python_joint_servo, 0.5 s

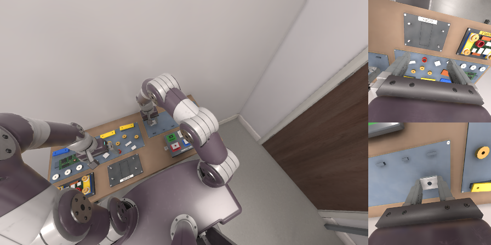R joints -18 43 21 76 0 39 19, 508 -40 47, 1 0 -100, 0 100 0, 39. L joints 6 6 13 129 0 31 -6, 332 220 164, 0 0 -100, 0 100 0, 94. Torso joints 701. Base. Camera 6 -29 744, 49 -24 -84, -43 -90 0
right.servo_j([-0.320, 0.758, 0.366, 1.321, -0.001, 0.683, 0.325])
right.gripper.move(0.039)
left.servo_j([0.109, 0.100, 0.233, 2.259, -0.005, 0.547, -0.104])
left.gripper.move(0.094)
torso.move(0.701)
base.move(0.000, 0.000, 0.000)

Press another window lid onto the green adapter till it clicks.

right.servo_j([-0.285, 0.402, 0.530, 1.735, -0.002, 0.471, 0.292])
right.gripper.move(0.028)
left.servo_j([0.108, 0.101, 0.233, 2.258, -0.006, 0.546, -0.103])
